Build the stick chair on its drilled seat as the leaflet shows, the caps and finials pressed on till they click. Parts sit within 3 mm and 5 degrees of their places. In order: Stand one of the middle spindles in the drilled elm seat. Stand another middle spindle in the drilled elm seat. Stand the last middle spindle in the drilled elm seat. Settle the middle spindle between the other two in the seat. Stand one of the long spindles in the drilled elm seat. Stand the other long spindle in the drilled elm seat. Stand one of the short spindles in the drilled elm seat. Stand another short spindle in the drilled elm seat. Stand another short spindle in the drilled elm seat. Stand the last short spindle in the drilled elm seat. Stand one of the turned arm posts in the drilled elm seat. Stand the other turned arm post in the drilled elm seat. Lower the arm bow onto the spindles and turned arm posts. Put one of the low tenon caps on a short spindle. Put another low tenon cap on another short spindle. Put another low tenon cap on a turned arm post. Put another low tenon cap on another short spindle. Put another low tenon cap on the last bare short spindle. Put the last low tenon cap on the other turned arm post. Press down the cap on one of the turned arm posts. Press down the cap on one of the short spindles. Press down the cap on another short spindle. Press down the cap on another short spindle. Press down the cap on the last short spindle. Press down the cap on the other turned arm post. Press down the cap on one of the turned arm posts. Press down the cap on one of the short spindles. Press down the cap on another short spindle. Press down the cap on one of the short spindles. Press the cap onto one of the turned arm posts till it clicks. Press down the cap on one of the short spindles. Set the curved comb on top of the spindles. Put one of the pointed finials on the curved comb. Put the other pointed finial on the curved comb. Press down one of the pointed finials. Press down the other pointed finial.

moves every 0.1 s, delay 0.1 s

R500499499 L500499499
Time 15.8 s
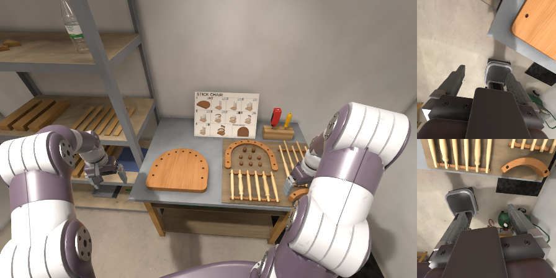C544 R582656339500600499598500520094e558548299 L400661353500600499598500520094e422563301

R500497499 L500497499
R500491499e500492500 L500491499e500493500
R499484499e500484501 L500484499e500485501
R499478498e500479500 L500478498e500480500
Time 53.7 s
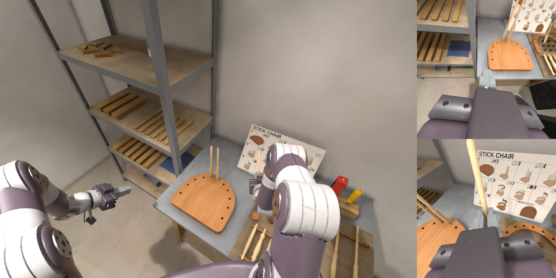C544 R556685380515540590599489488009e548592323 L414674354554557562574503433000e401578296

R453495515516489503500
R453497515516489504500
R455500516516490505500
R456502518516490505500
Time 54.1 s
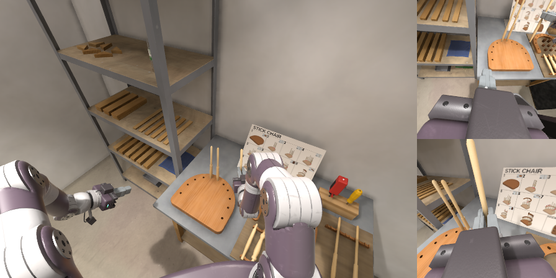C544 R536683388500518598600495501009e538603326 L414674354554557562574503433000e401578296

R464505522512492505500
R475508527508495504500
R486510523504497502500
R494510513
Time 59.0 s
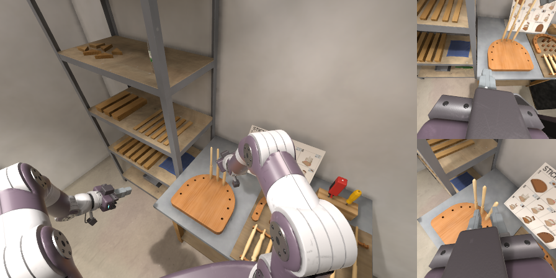C544 R516668392489571570589476538027e529571312 L414676354554557562574503433000e401580296

R497489519485494493500
R497491518485493495500
R495494517485492498500
R494495516486490501500
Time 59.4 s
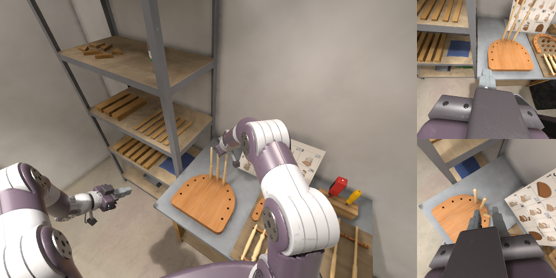C544 R514664401489586550583480552027e529569318 L414676354554557562574503433000e402579296

R495497514487490504500
R495501513487491505500
R497509510490493504500
R498520505494495503500
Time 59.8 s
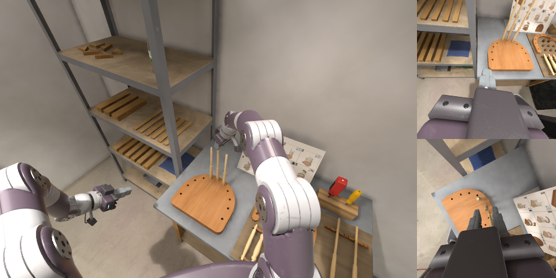C544 R512664408479593530575496566027e530577328 L414676354554557562574503433000e402579296

R499523502497497501500
R500518499
R501509498
R501503498
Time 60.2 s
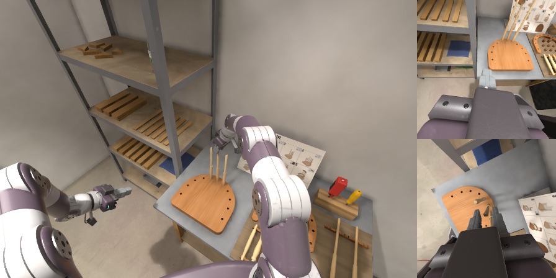C544 R511673408477594524572500569027e531586333 L414676354554557562574503433000e402579295

hold
hold
hold
R501499499500500501472
hold
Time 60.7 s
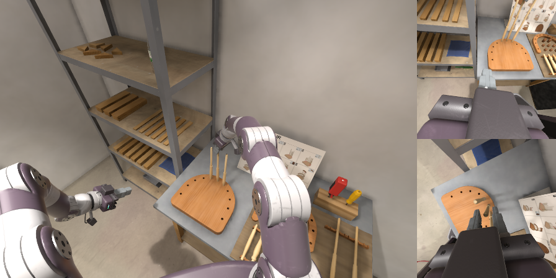C544 R511673409477594525572500569027e531586333 L414676354554557562574503433000e402579296

hold
hold
R501499498
R503499497
R505499496
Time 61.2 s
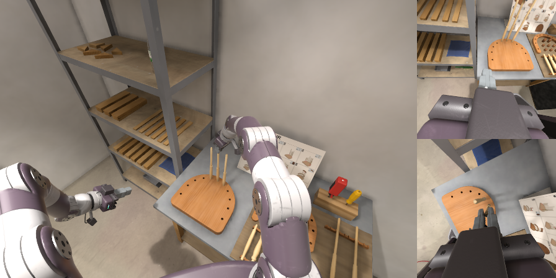C544 R511673408476594525572500569010e531586333 L414676354554557562574503433000e401579296

R506499495
R505499496
hold
R501499499500500499500
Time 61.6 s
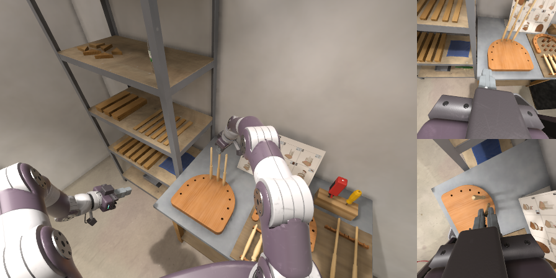C544 R513673407476594525572500569010e532585333 L414676354554557562574503433000e401579296

hold
hold
R499499498
hold
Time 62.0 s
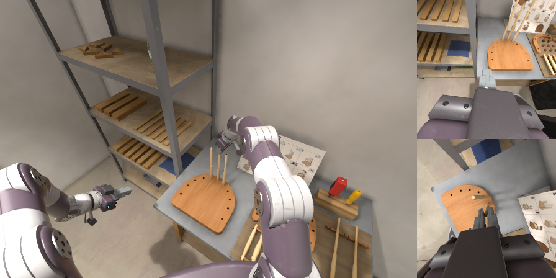C544 R513673407476594525572500569010e532585333 L414676354554557562574503433000e402579296

R499499498
hold
hold
hold
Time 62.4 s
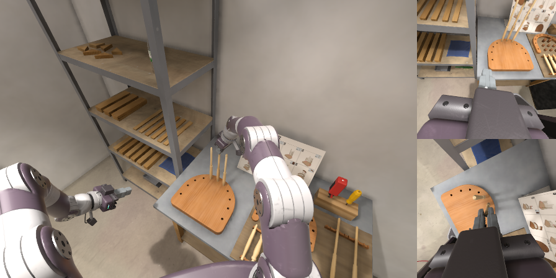C544 R513673407477594525572500569010e532585332 L414676354554557562574503433000e401579296

hold
hold
R500499497
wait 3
R501499499500500500515
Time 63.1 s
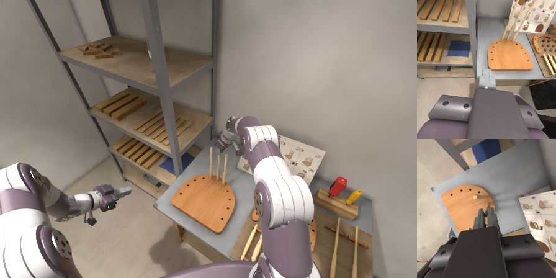C544 R513673407477594525572500569009e531584332 L414676354554557562574503433000e401579296

hold
hold
hold
R501498499
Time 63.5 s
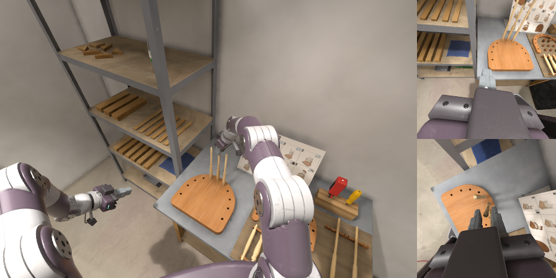C544 R513673407477594525572500569024e531584332 L414676354554557562574503433000e402579296

R501491499
R501483498
R506476495500501500500
R514474490500503499500
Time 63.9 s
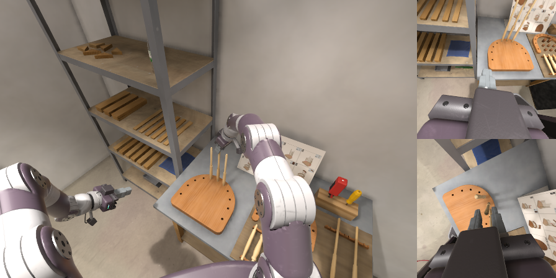C544 R513668406477594525573500569024e532582331 L414676354554557562574503433000e402579296

R526482482499505498500
R538493475499507497500
R545501471499509496500
R547504469498510496500
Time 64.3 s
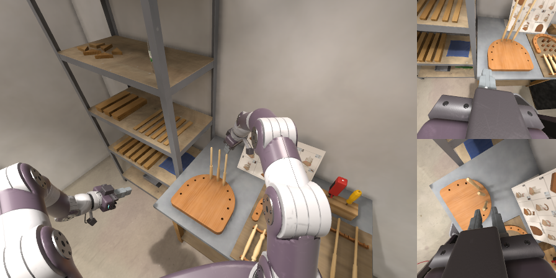C544 R526663398482595527578497562024e536572325 L414676354554557562574503433000e402579296

R547506469498510496500
R547507469498510496500
R546509469497511495500
R546510469497512495500
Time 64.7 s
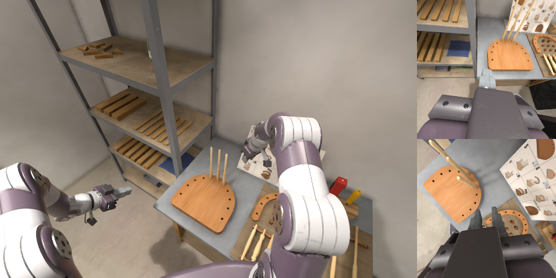C544 R543665386490596527586495551024e543566317 L414676354554557562574503433000e401580296

R546511469498512496500
R546513468497512496500
R546514469497513496500
R546514469497513496500
